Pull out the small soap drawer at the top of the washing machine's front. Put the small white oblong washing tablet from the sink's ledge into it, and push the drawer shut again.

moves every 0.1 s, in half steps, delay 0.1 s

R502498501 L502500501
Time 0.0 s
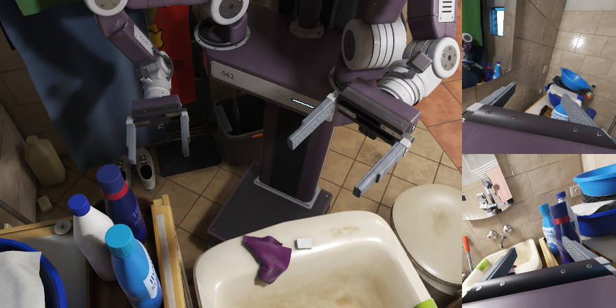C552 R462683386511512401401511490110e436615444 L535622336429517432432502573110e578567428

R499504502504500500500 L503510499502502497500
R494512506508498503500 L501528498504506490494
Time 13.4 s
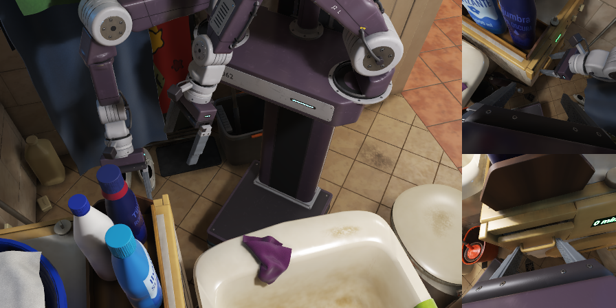C552 R435747393513582445403500477082e437628437 L470701409467592479446500584110e529586426

R500492496497502501528
R499492497
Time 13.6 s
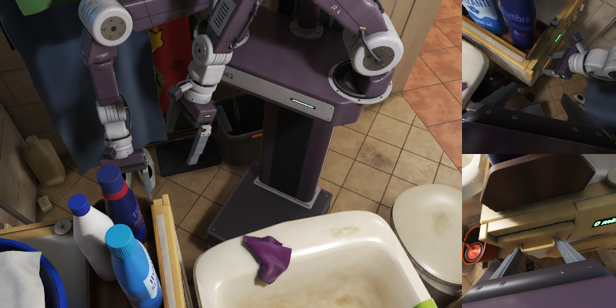C552 R435747392513583445403501477082e437628437 L470701409467592479446500584110e529586426

hold
hold
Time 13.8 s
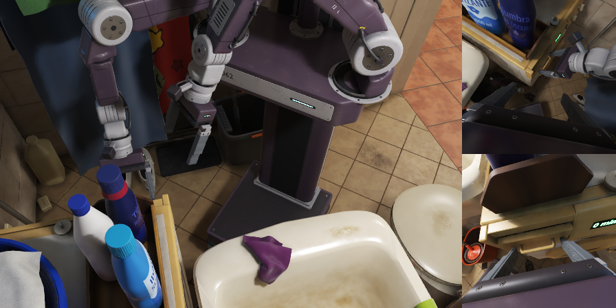C552 R435746392513582444403500478110e437627437 L470701409467592479446500584110e529586426

hold
hold
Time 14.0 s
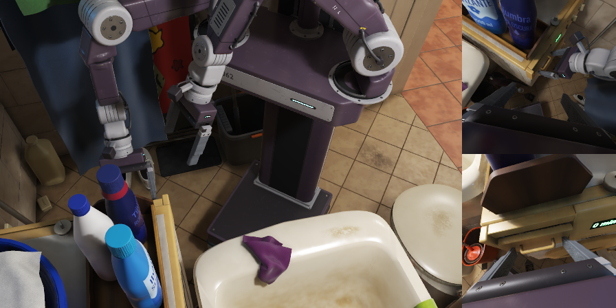C552 R435746392513582444402500478110e437627437 L470702409467592479446500584110e529586426

hold
hold
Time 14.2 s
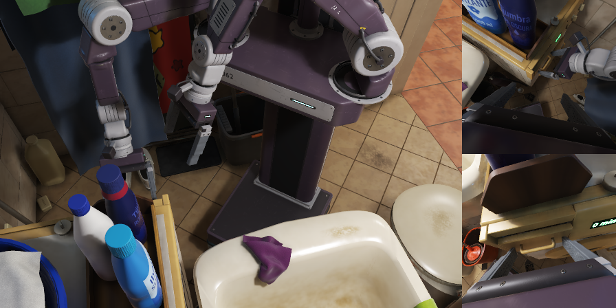C552 R435746392513582444402500478110e437627437 L470702409467592479446500584110e529586426

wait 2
L504498500
hold
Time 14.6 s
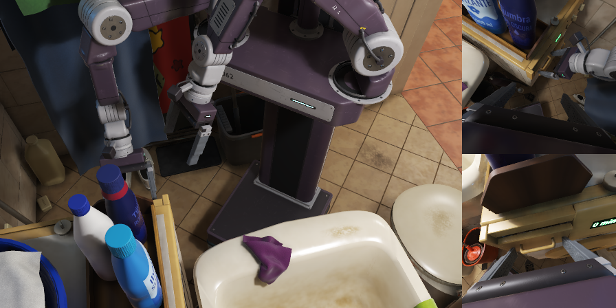C552 R435746392513582444402500478110e437628437 L470702409467592479446500584110e529586426

hold
hold
R501484510
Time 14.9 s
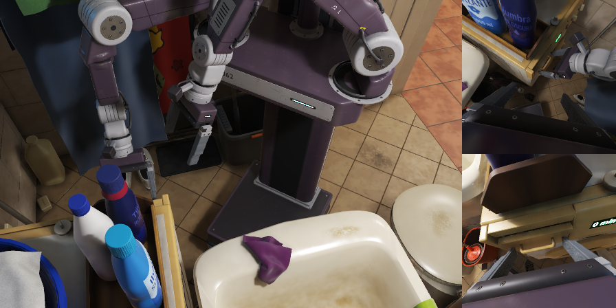C552 R435746392513582444402500478110e437628437 L470702409467592479446500584110e529586426

R497466519
R490446524
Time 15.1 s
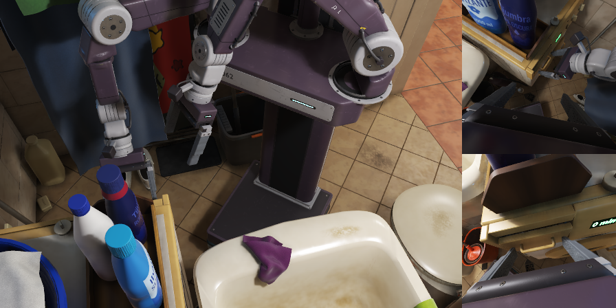C552 R435745393513582444402500478110e437626438 L470702409467592479446500584110e529586426

R482430524 L503498502
R478422517
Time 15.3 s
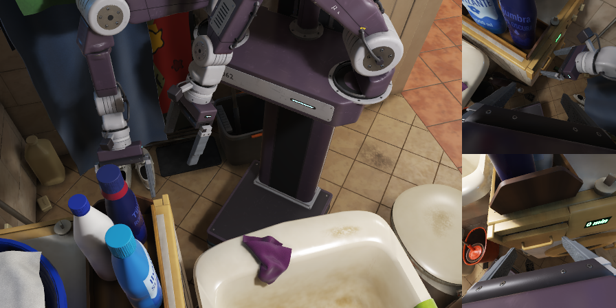C552 R433740395512582444402500478110e436621440 L470702409467592479446500584110e529586426

R476422508
R479436503
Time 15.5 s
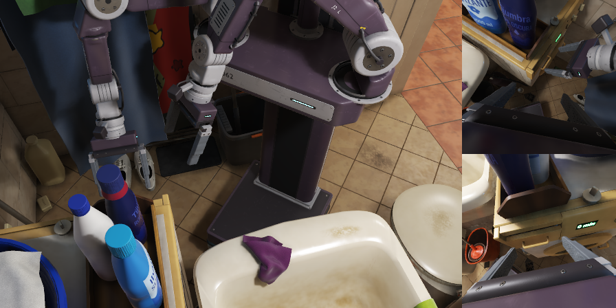C552 R431731397512582444402500478110e437614443 L470701409467592479446500584110e529586426

R486452500
R494474501
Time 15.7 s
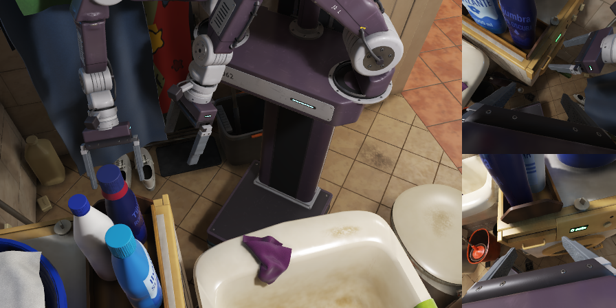C552 R428724398512582444402500478110e439608446 L470701409467592479446500584110e529586426

hold
hold
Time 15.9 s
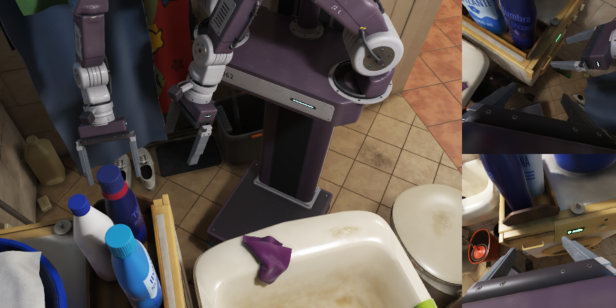C552 R427721398512582444402500478110e440606446 L470701409467592479446500584110e529586426

hold
hold
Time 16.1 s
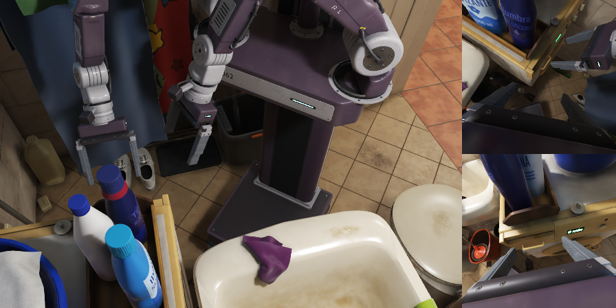C552 R427721398513582444402500478110e440606446 L470701409467592479446500584110e529586426

R503498499
hold
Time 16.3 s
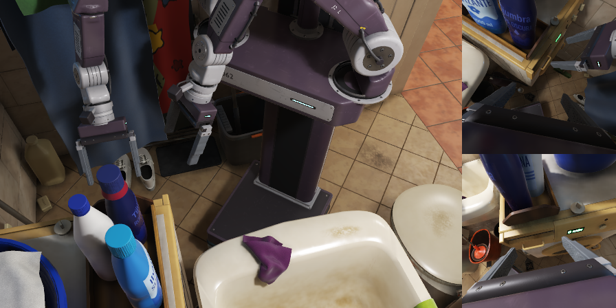C552 R427721398513582444402500478110e439606446 L470701409467592479446500584110e529586426

R503498499
hold
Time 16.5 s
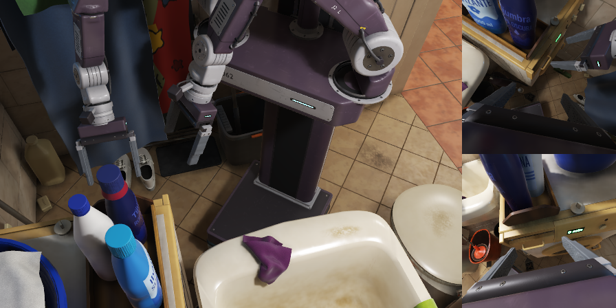C552 R427721398513582444402500478110e440606446 L470701409467592479446500584110e529586426

hold
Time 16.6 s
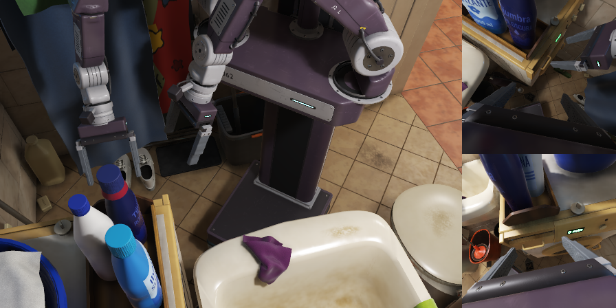C552 R427721398513582444402500478110e440606446 L470701409467592479446500584110e529586426

hold
hold
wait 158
done
